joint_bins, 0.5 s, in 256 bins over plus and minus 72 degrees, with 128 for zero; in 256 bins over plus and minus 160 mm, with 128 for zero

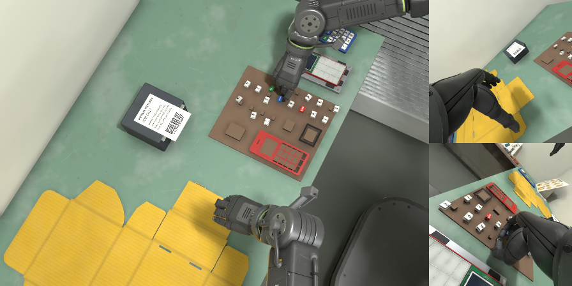R joints 73 42 -90 73 118 -60 -73, 550 -176 818, 0 0 -100, 0 100 0, 2, tips 14 28 91, 16 49 91, 5 37 58, -8 34 52, -18 34 47. L joints 120 55 -115 127 68 -69 78, 484 176 1011, 0 0 -100, -100 0 0, 81, tips 13 10 103, 18 -89 104, 3 -90 105, -11 -90 102, -24 -88 86. Torso joints 681. Camera 378 309 2010, 22 -22 -95, -88 -47 -9

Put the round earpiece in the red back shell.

133 131 127 125 133 122 125 0 128 128 128 128 128 128 128 128 128 128 128 128 128 128 128 128 128 128 128 128 128 128 255 128 128 128 128 128 128 128 128 128 128 128 128 128 128 128 128
